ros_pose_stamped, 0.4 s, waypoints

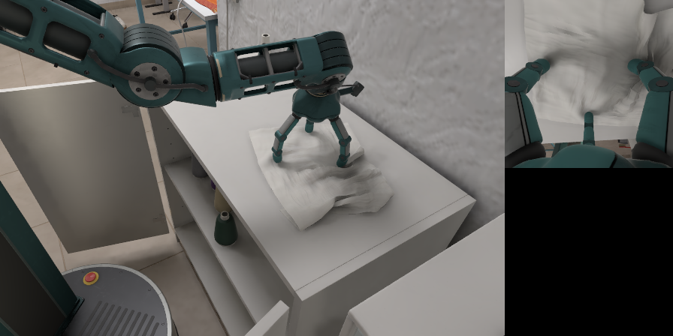R 539 336 814, 0 0 -100, 15 -99 0, 130, tips 0 -73 152, 63 36 152, -64 37 152. Camera 570 -262 1287, -19 72 -67, 97 26 1
pose: {position: {x: 0.5393, y: 0.3358, z: 0.8145}, orientation: {x: 0.997, y: 0.075, z: 0.000, w: 0.001}}
gripper: {position: 0.1300}
thumb: {thumb_x: 0.0000, thumb_y: -0.0731, thumb_z: 0.1523}
index: {index_x: 0.0632, index_y: 0.0365, index_z: 0.1523}
middle: {middle_x: -0.0638, middle_y: 0.0369, middle_z: 0.1522}

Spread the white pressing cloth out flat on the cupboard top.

pose: {position: {x: 0.5539, y: 0.3225, z: 0.8134}, orientation: {x: 0.997, y: -0.082, z: 0.000, w: 0.001}}
gripper: {position: 0.1296}
thumb: {thumb_x: 0.0000, thumb_y: -0.0736, thumb_z: 0.1527}
index: {index_x: 0.0631, index_y: 0.0360, index_z: 0.1524}
middle: {middle_x: -0.0633, middle_y: 0.0367, middle_z: 0.1526}
